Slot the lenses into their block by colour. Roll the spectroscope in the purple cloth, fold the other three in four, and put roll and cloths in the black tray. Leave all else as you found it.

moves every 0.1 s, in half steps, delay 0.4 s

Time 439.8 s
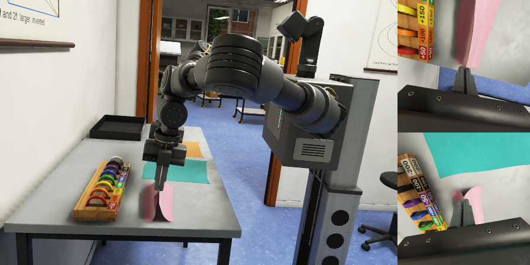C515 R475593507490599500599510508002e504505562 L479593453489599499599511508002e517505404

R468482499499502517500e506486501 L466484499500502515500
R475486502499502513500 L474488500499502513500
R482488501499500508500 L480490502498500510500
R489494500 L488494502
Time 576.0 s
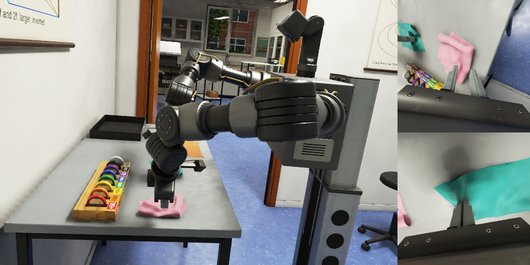C515 R480611525500600500483500599002e498512576 L485601450498584555505555416027e538521381

hold
R500496500
R500500500
hold
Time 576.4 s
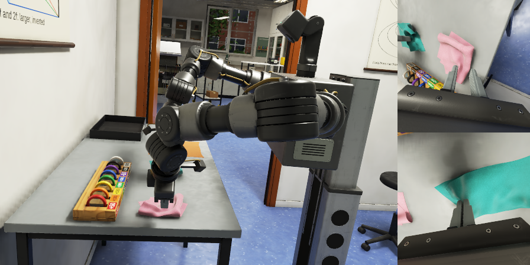C515 R480607526500600500483500599002e498510578 L485601450498584555505555416027e538521381

hold
R502504496
R502510490
R503512488
R503512488
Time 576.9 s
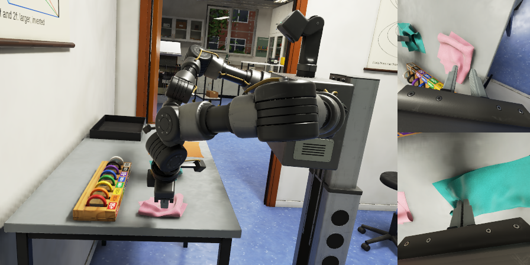C515 R480607526500600500483500599002e498509579 L485601450498584555505555416027e538521381

R501510487
R503512488
R502512490500498500500
R502512490500498500510
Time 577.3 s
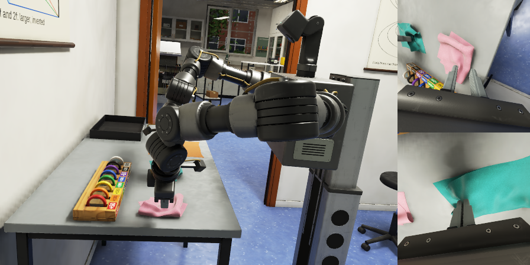C515 R481608525500600500483500599002e498510577 L485601450498584555505555416027e538521381

R502512490500500500505
R502512490500500500527
R502508490
R502502490500500500540
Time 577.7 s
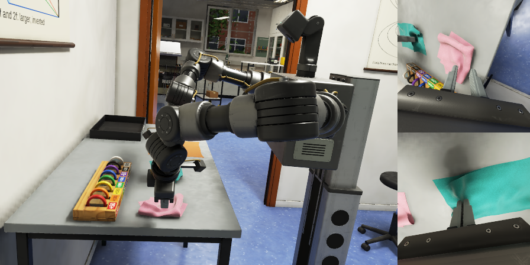C515 R481611522500600500483500598002e498513574 L485601450498584555505555416027e538521381

R502498490500500500528
R502496490500500500516
R501492494
R501486498
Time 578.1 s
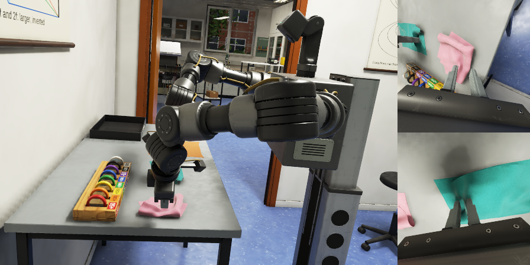C515 R481613520500600501482500598021e498515572 L485601450498584555505555416027e538521381

R500484500
R500484500500500500503
R501482498
R501484498
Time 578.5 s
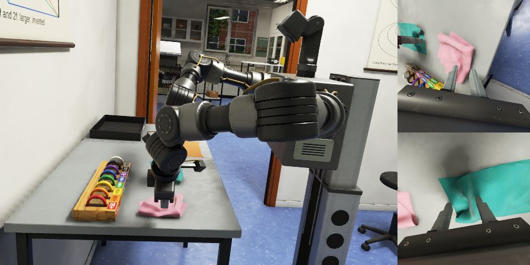C515 R482612518500600501482499598052e499514570 L485601450498584555505555416027e538521381

R502490501
hold
hold
hold
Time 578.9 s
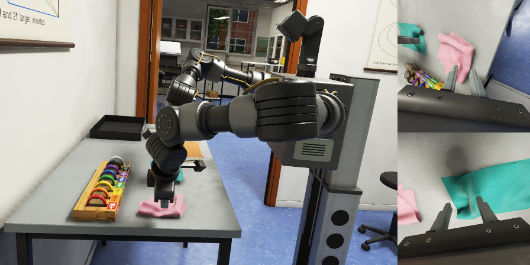C515 R482609518500600501482500598055e499512570 L485601450498584555505555416027e538521381

R500500500500512500500
R501500498500526500500
R501500498500532500500
R502500501500534500503
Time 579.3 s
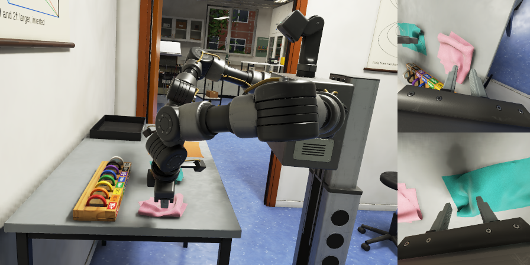C515 R482608518500600501482499598055e499511570 L485601450498584555505555416027e538521381

R502498501499534502500
R503498499499534502500
R503498499500534500500e500502500
R503498499500534500500
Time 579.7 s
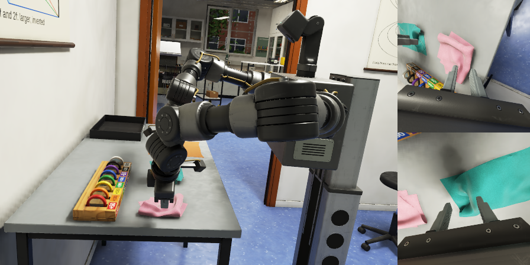C515 R482608517500600501498499600055e499512571 L485601450498584555505555416027e538521381

R503500499500534500500
R502500501500534500500
R502500501500534500500
R502498501500534500503
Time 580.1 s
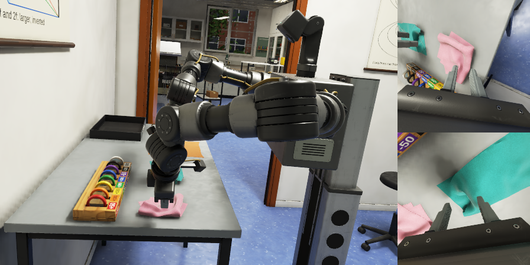C515 R482607517500600500524500597058e498514572 L485601450498584555505555416027e538521381

R503498499500534500500
R503498499500534500500
R503500499500534500500
R502500501500534500500e501496498
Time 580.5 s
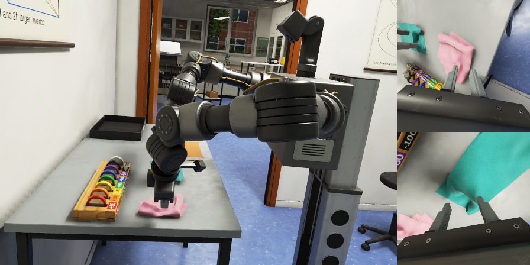C515 R483607517500600500548500588058e498515572 L485601450498584555505555416027e538521381

R502498501500534500500
R502498501500534500500
R503500499500534500500e501498498
R502500501500534500500e503486497
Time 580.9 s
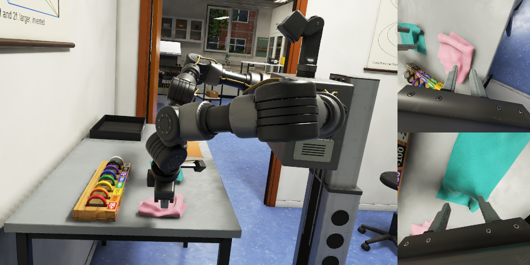C515 R483607517500600500569500573061e497517573 L485601450498584555505555416027e538521381

R503504499500534500500
R504508500500532500500
R504512500500534500500
R503512499500532500500
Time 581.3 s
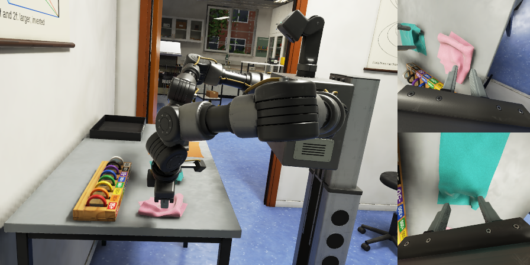C515 R483607517500600500585500552061e498516572 L485601450498584555505555416027e538521381

R500516500500524500500
R502520501500514500500
R502522501
R500520500
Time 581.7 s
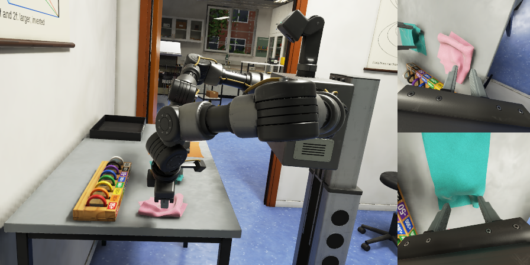C515 R484608517500600500596500529061e497518572 L485601450498584555505555416027e538521381

R500512500
R502504501
hold
hold
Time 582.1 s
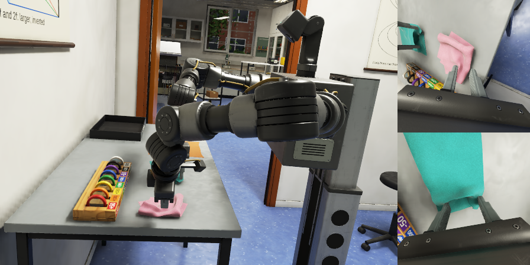C515 R484612517500600500599500517061e497521572 L485601450498584555505555416027e538521381

R500500500
R500506500
R500512500
R500510500500500500503
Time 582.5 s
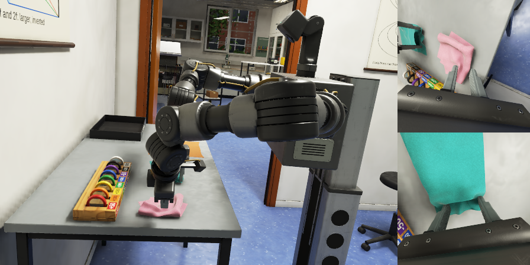C515 R485614517500600500598500517061e497523572 L485601450498584555505555416027e538521381

R500508500500500500503
R500506500
hold
R499504502500500500497
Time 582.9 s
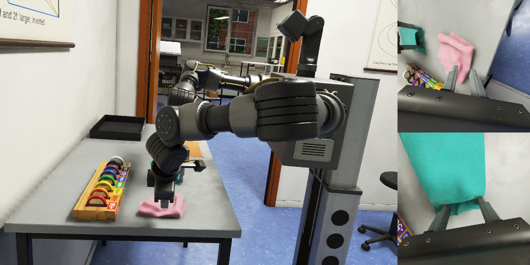C515 R484615517500600500598500517061e497523572 L485600450498584555505555416027e538521381

hold
hold
hold
hold
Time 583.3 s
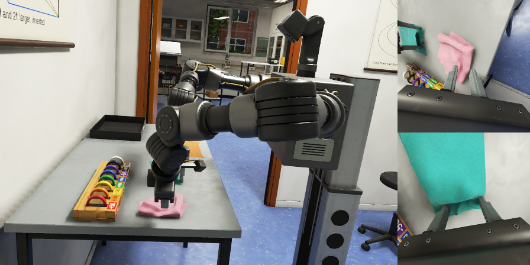C515 R484615517500600500599500517061e497523572 L485601450498584555505555416027e538521381

R498504499500500500507
R496502498
R497502497500500500507
R495504496
R495504496500500500505
R493502495
R494502493500500500505
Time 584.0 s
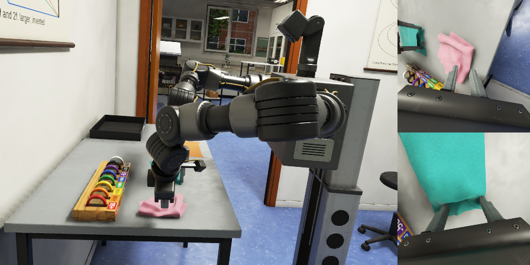C515 R484615517500600500598500517067e497523572 L485601450498584555505555416027e538521381

R494504493
R495504496500500500505
R495502496
hold
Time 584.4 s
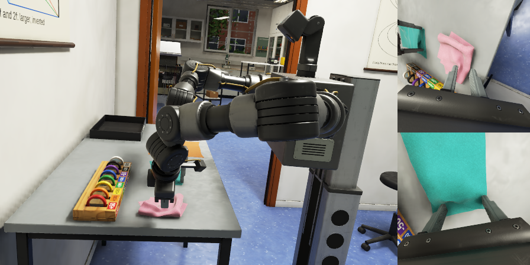C515 R483615516500600500599500517077e497524571 L485600450498584555505555416027e538521381

R497504497
hold
hold
hold
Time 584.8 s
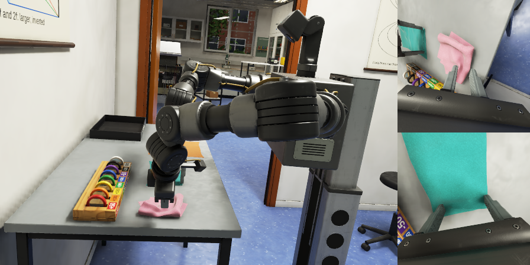C515 R482615515500600500599500517086e497524569 L485600450498584555505555416027e538521381

R500494500
R500486500
R499480502
R498478504500498500500
R499480508500492500500
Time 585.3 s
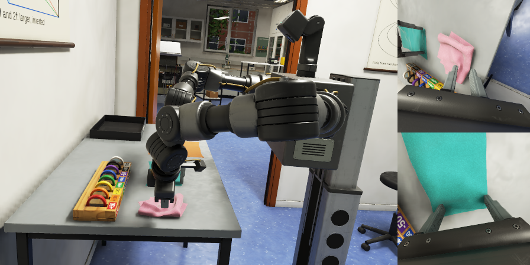C515 R482615514500600500599500517086e497524569 L485600450498584555505555416027e538521381

R498484514500488500500
R497486518500486500500
R497486518500486500500
R497484518500486500500
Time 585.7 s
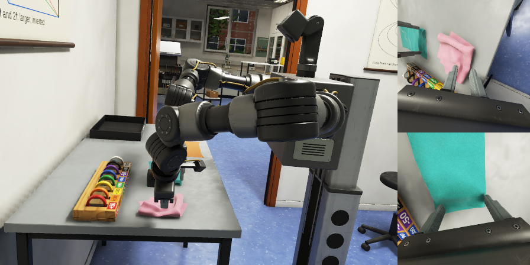C515 R482611515500600500598500518087e497521570 L485601450498584555505555416027e538521381

R497484518500486500500
R497486516500486500500
R498488514501488498500
hold
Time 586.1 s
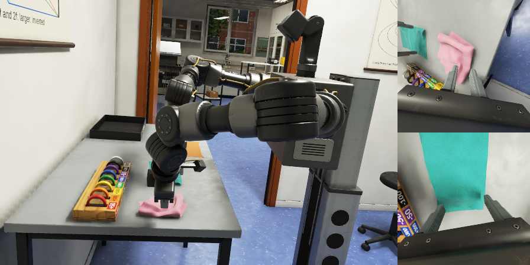C515 R481608518500600500596500527087e497518573 L485601450498584555505555416027e538521381

R498498504
hold
hold
R502492512499498502497 L498498504496500500503
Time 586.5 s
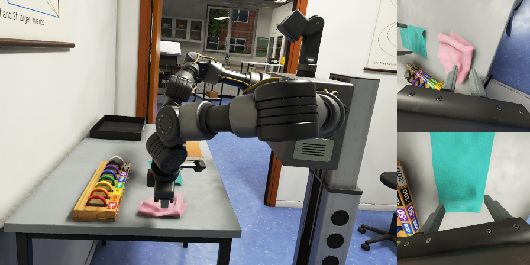C515 R481605521500600500593500537087e497515577 L485601450498584555505555416027e538521381

R502484525499496502500e502474525 L497496507491500501507
R504476536498494499492e503466538 L495494513487502501500
R505472544498494499489 L492494514483502499504
R506470546500494500500 L492494514483500499500
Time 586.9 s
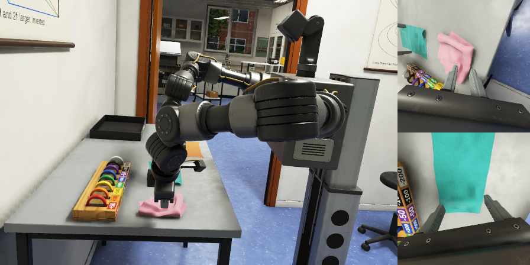C515 R480605522500600500593500537087e497515577 L485601450498584554505554416027e538521381

R506472546500494500494 L493494512483500499503
R505472544500494500500 L493494510482500501500
R505474544501494498496 L493492510484502502504
R508478547501494498500 L493494512485502500500
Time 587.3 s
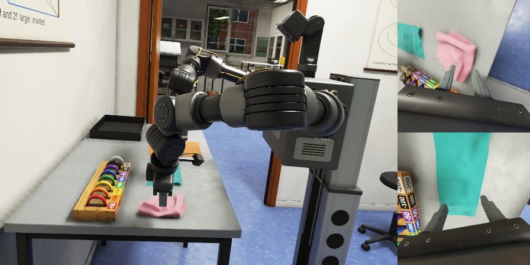C515 R481599530499600499591501541073e498509584 L484600452499589545504545411038e534518385

R509482550500496500496 L493494512483500499504
R509486551500496500500 L493494512483500499500
R509486551500496500496 L492494514483502499503
R511486550500496500500 L489498515483502499500
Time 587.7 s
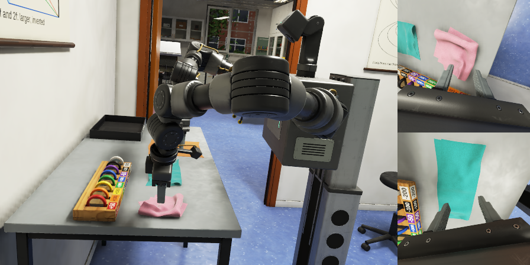C515 R483594540500600499589500545063e499505594 L482598455498594534503534406045e528513390

R511488550500496500496e515482546 L487504516483500499504
R509488550501496498500e520472541 L484508517483500499500
R509488550501496498496e523468538 L483510519483500499503
R511488550500496500500e523474542 L482510521485500500500
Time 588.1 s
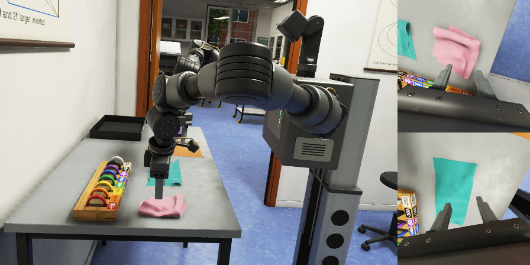C515 R485590551499600499588501548055e501502606 L480597457499598522503522402051e521508398

R512488549500496500497 L483508519485500500500
R510488543500496500500 L486508518486500498500
R507492535 L489506515489500500500
R503496519 L495504507
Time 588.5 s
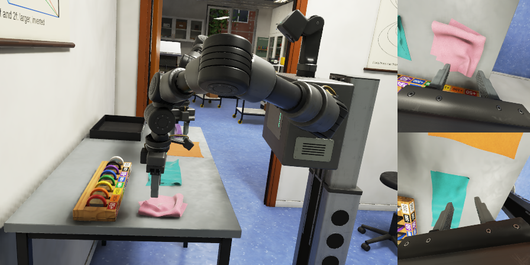C515 R487588561500600499586500551047e505497615 L477599461500600510503510401058e513505409

L497502501497500501503
R501498498
hold
hold
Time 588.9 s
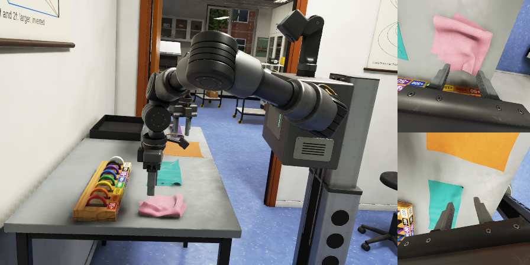C515 R489586570500600499585501553044e509495624 L474600465500600500503500400058e507504419

hold
hold
hold
hold
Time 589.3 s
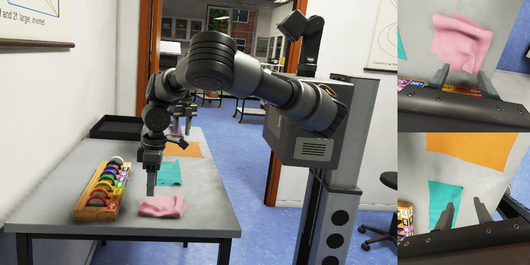C515 R489586570500600499585500553044e509495625 L474601465500600500503500400061e506504420

hold
L499506497500510500500
L499514493501520498497
L499520491501526498500
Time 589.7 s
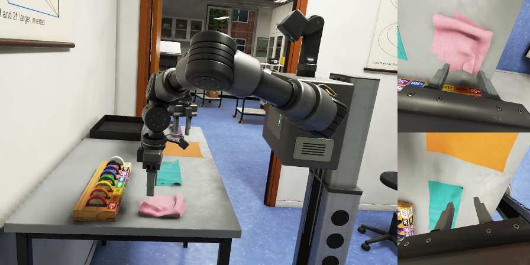C515 R489586570500600499585500553044e509495625 L474601465500600500503500400061e506504420

L499520493500530500500
L501520494500528500500
L500520496500524500500e498522490
L500520496502516501500
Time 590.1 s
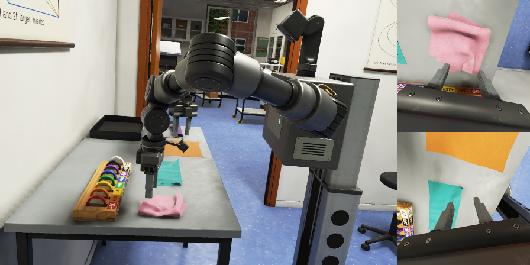C515 R489586570500600499585501553044e509495625 L474603464500600500493500400061e506505420

L499522497
L501522498
L502520501
L499520502
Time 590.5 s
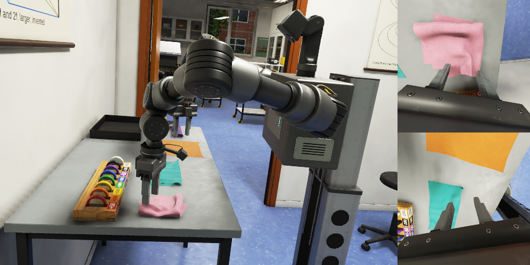C515 R489586570500600499585501553044e509495625 L473607463500600500474500403058e506508419

L500518500
L500510500
hold
hold
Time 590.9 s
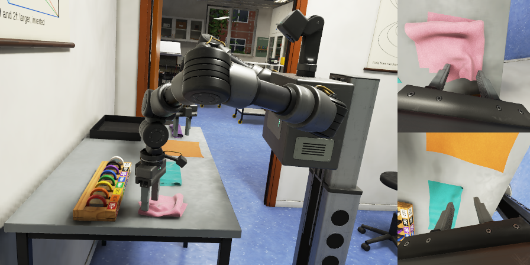C515 R489586570500600499585501553044e509495625 L473612463500600501473501404058e505512418

hold
L500510500
hold
hold
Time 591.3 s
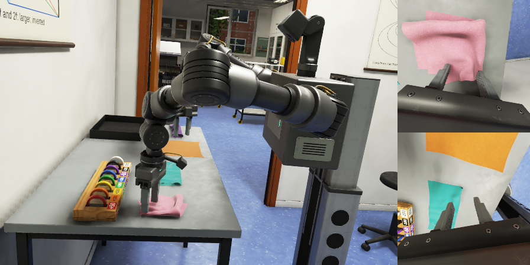C515 R489586570500600499585501553044e509495625 L473613463500600500473500404059e504513419

L500504500
hold
hold
L502500501
L500504500
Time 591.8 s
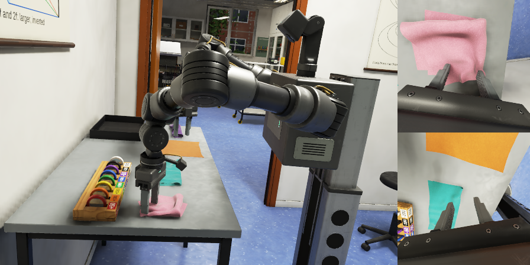C515 R489586570500600499585501553044e509495625 L473614463500600500473500404058e504514419

L500504500500500500505
L501504503
L502504505500500500511
L501504507
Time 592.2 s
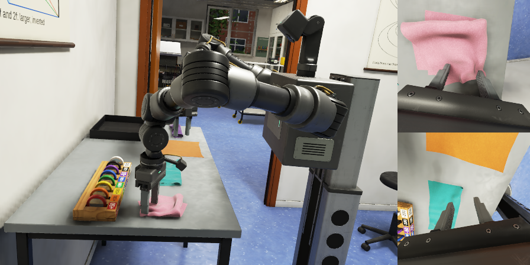C515 R489586570500600499585501553044e509495625 L473614463500600501473501404058e504514419

L501502507500500500505
L501504507
L501504507500500500506
L503502508
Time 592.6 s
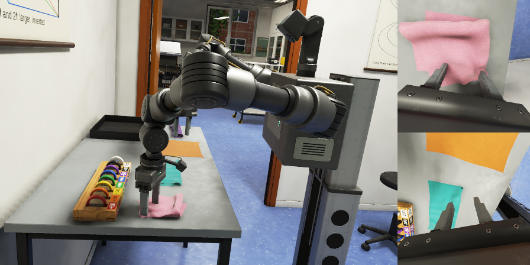C515 R489586570500600499585501553044e509495625 L474615463500600501473501404069e504515419

L504504506498500499506
L502504505
L501504507500500500506
L501502507
